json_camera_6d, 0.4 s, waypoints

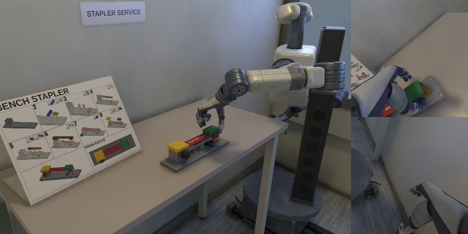R 710 106 2055, 0 93 38, -98 -7 16, 96, tips 15 -12 123, 21 106 124, 4 106 125, -13 107 122, -28 104 102. L 135 36 1114, 0 92 38, 72 27 -64, 66, tips 15 -6 124, 24 -87 126, 6 -87 126, -10 -40 66, -22 -39 59. Base. Camera 1339, 0 -93 -38
{"right": {"position": [0.710, 0.106, 2.055], "rotation": [-0.173, 0.372, -0.912, -0.985, -0.068, 0.159], "gripper": 0.096, "thumb": [0.015, -0.012, 0.123], "index": [0.021, 0.106, 0.124], "middle": [0.004, 0.106, 0.125], "ring": [-0.013, 0.107, 0.122], "little": [-0.028, 0.104, 0.102]}, "left": {"position": [0.135, 0.036, 1.114], "rotation": [0.694, -0.277, 0.664, 0.720, 0.267, -0.641], "gripper": 0.066, "thumb": [0.015, -0.006, 0.124], "index": [0.024, -0.087, 0.126], "middle": [0.006, -0.087, 0.126], "ring": [-0.010, -0.040, 0.066], "little": [-0.022, -0.039, 0.059]}, "base": [0.000, 0.000, 0.000]}

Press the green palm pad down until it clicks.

{"right": {"position": [0.710, 0.106, 2.055], "rotation": [-0.173, 0.372, -0.912, -0.985, -0.068, 0.159], "gripper": 0.096, "thumb": [0.015, -0.012, 0.123], "index": [0.021, 0.106, 0.124], "middle": [0.004, 0.106, 0.125], "ring": [-0.013, 0.107, 0.122], "little": [-0.028, 0.104, 0.102]}, "left": {"position": [0.155, 0.005, 1.072], "rotation": [0.694, -0.277, 0.665, 0.720, 0.267, -0.641], "gripper": 0.066, "thumb": [0.015, -0.007, 0.124], "index": [0.024, -0.088, 0.126], "middle": [0.006, -0.088, 0.125], "ring": [-0.010, -0.040, 0.066], "little": [-0.021, -0.039, 0.058]}, "base": [0.000, 0.000, 0.000]}
